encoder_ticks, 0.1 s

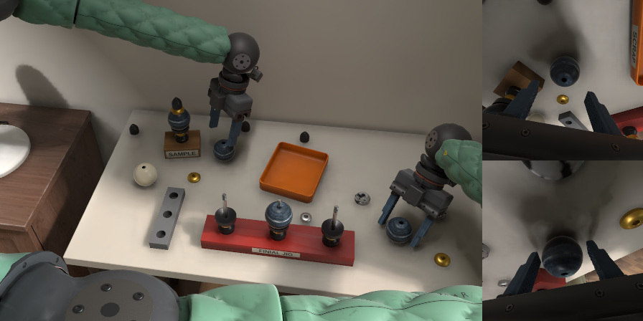R joints 76 71 -97 92 -72 89 -131, 639 -551 25, -43 26 -87, -52 -85 0, 70. L joints 96 7 -115 80 108 -80 28, 776 -116 87, -20 17 -97, -63 -78 0, 70. Torso joints 714. Base. Camera -78 -430 913, 67 21 -71, 28 -96 -2
2915,2860,943,3099,1226,3057,561,70,3142,2127,734,2957,3280,1140,2367,70,714,0,0,2048

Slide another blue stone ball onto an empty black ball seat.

2915,2860,943,3099,1227,3057,560,45,3142,2127,734,2957,3280,1140,2367,70,714,0,0,2048
